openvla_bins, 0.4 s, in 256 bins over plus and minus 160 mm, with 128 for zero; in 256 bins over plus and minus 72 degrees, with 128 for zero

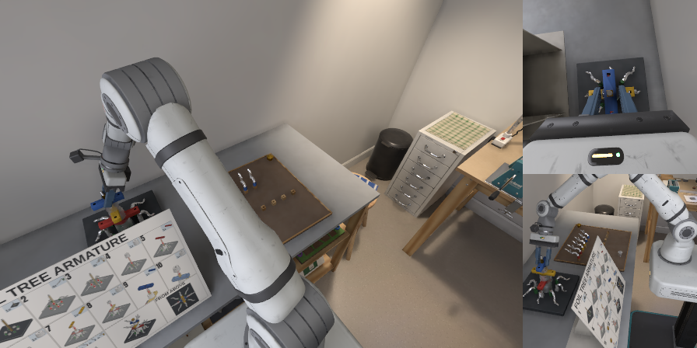R -466 75 760, -42 80 43, -55 -60 58, 33. Base. Camera 781, 0 -69 -72

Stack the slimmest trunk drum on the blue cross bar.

132 118 121 128 128 128 75 128 128 128
